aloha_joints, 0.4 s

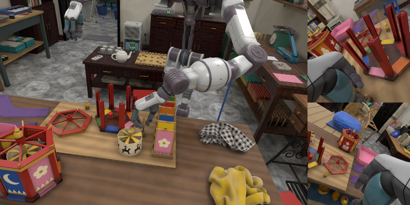R joints 67 84 -56 117 -108 58 -154, 602 -437 345, 0 0 -100, 98 18 0, 26, tips 22 35 153, 30 82 155, 6 81 154. L joints 65 34 -65 78 72 -51 -18, 785 97 92, 0 0 -100, -61 79 0, 14, tips 22 -41 154, 30 -76 155, 6 -76 155. Torso joints 550. Camera 1465 425 694, -77 -33 -54, -44 89 8
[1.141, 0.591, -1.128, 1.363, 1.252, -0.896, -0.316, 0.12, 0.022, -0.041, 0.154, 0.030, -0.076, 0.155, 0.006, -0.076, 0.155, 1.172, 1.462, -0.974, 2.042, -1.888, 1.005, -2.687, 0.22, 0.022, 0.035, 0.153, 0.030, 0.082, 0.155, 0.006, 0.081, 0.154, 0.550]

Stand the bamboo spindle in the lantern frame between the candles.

[1.142, 0.591, -1.128, 1.364, 1.252, -0.896, -0.316, 0.00, 0.022, -0.046, 0.154, 0.030, -0.068, 0.155, 0.006, -0.070, 0.155, 1.172, 1.462, -0.974, 2.042, -1.888, 1.005, -2.686, 0.22, 0.022, 0.035, 0.153, 0.030, 0.082, 0.155, 0.006, 0.081, 0.154, 0.550]
